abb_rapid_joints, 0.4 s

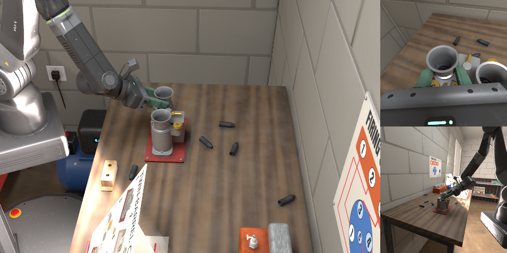R joints 44 30 118 111 40 36, 458 -173 124, 84 1 -54, 0 -100 -1, 41. Torso joints 482. Base. Camera 116 -1260 1028, 28 69 -67, 93 -37 0
MoveAbsJ [44.4,30.4,117.7,110.9,39.6,36.1], vmax, fine, tool0;
g_MoveTo 41.3;
Set_torso [481.9];
Set_base [0.0,0.0,0.0];

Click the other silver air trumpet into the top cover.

MoveAbsJ [44.7,31.1,118.2,112.5,40.2,33.6], vmax, fine, tool0;
g_MoveTo 31.8;
